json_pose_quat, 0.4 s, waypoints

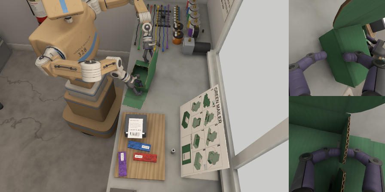R 516 -100 2, 66 11 -74, 16 -99 0, 0, tips 0 0 126, 0 16 127. L 503 86 64, 32 -71 -62, -31 -70 64, 31, tips 0 20 122, 0 -28 130. Base. Camera 738 -817 1101, -15 52 -84, 95 30 2
{"right": {"position": [0.516, -0.100, 0.002], "rotation": [0.028, -0.931, -0.077, -0.356], "gripper": 0.000, "thumb": [0.000, 0.000, 0.126], "index": [0.000, 0.016, 0.127]}, "left": {"position": [0.503, 0.086, 0.064], "rotation": [0.378, 0.897, -0.081, 0.213], "gripper": 0.031, "thumb": [0.000, 0.020, 0.122], "index": [0.000, -0.028, 0.130]}, "base": [0.000, 0.000, 0.000]}

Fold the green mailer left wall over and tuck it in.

{"right": {"position": [0.514, -0.096, -0.009], "rotation": [0.032, -0.932, -0.082, -0.353], "thumb": [0.000, 0.007, 0.121], "index": [0.000, -0.004, 0.119]}, "left": {"position": [0.504, 0.075, 0.060], "rotation": [0.373, 0.900, -0.081, 0.212], "gripper": 0.049, "thumb": [0.000, 0.036, 0.134], "index": [0.000, -0.026, 0.130]}, "base": [0.000, 0.000, -0.001]}
